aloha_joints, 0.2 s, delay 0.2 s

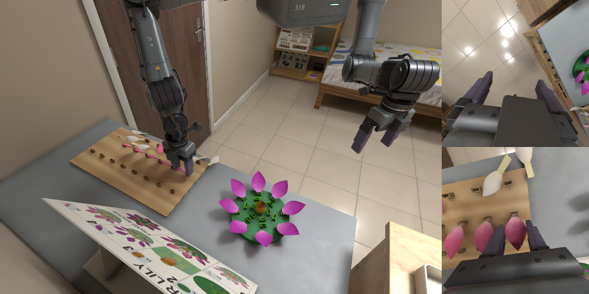R joints 56 83 -93 93 -54 -6 143, 324 -553 863, 0 0 -100, 70 71 0, 44. L joints 24 -13 -26 88 0 -115 28, 500 -3 990, 0 0 -100, 0 -100 0, 94. Torso joints 519. Base. Camera 847 -549 1421, -72 18 -67, 26 97 -2
[0.425, -0.220, -0.449, 1.531, 0.000, -2.006, 0.497, 1.00, 0.972, 1.450, -1.616, 1.626, -0.935, -0.102, 2.491, 0.47, 0.519, 0.000, 0.000, 0.000]

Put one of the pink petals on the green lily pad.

[0.425, -0.220, -0.449, 1.531, 0.000, -2.006, 0.497, 1.00, 0.972, 1.450, -1.616, 1.626, -0.935, -0.102, 2.492, 0.41, 0.519, 0.000, 0.000, 0.000]
